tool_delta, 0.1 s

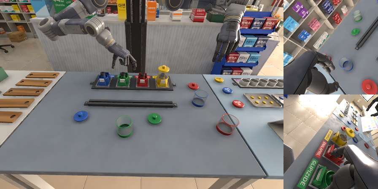R -95 356 665, 0 100 0, 100 0 -3, 96, tips 16 -12 123, 24 105 124, 6 106 125, -10 41 66, -21 39 60. L 336 242 558, 0 100 0, 36 0 93, 29, tips 15 -25 125, 23 -69 126, 6 -69 125, -10 -40 66, -21 -39 60. Base. Camera 445, 1 64 77, 100 -2 0

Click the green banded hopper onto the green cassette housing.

R475503498500500506487t499510501i500488501m500488500r500500500l500500500 L500500500t500500500i500500500m500500500r500500499l500500500 B500500500
